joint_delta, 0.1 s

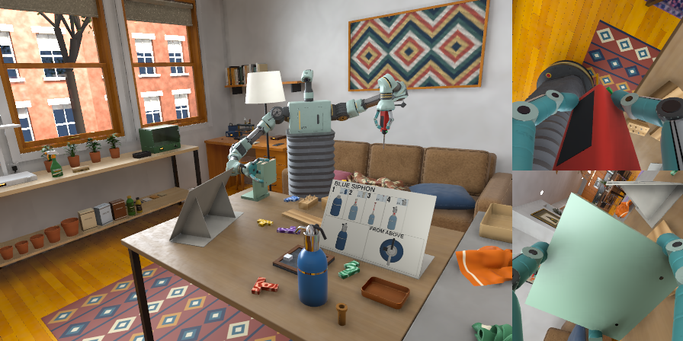R joints 28 49 -30 73 -49 65 -114, 565 -273 228, 49 87 0, 0 0 -100, 130, tips 0 -62 150, 67 36 148, -72 38 146. L joints 129 63 -110 102 -115 128 9, 417 392 418, 0 0 -100, 96 28 0, 39, tips 0 24 145, 21 -19 145, -28 -7 145. Torso joints 409. Base. Camera 2319 -179 705, -96 -9 -26, -7 100 -7

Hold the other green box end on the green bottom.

R507434482353475592372485t499533497i422473487m578471491 L501500500500500502499485t500463475i457529459m551520457 B500500500
